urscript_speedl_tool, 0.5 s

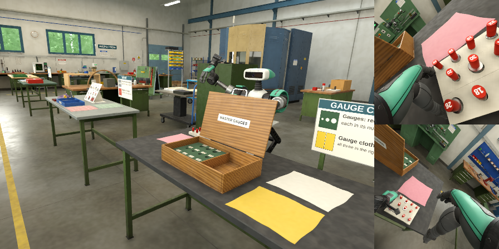R 181 132 1987, 0 100 0, -78 0 -63, 96, tips 15 -12 123, 21 106 124, 4 106 125, -13 107 122, -28 104 102. L 222 555 1786, 0 100 0, 74 0 67, 96, tips 12 12 122, 22 -98 126, 4 -106 125, -13 -107 122, -28 -104 102. Base. Camera 573, 1 25 97, 100 -3 0

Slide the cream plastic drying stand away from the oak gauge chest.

speedl(in_tool([0.000, 0.000, 0.000, 0.00, 0.00, 0.00]), a=5) # right
rq_move(0) # right
set_thumb([0.000, 0.000, 0.000]) # right
set_index([0.000, 0.000, 0.000]) # right
set_middle([0.000, 0.000, 0.000]) # right
set_ring([0.000, 0.000, 0.000]) # right
set_little([0.000, 0.000, 0.000]) # right
speedl(in_tool([-0.013, -0.001, -0.006, 0.00, 0.00, 0.00]), a=5) # left
rq_move(0) # left
set_thumb([0.003, 0.000, 0.001]) # left
set_index([-0.003, 0.003, 0.001]) # left
set_middle([0.000, 0.000, 0.000]) # left
set_ring([0.000, 0.000, 0.000]) # left
set_little([0.000, 0.000, 0.000]) # left
set_base([0.000, 0.000, 0.000])
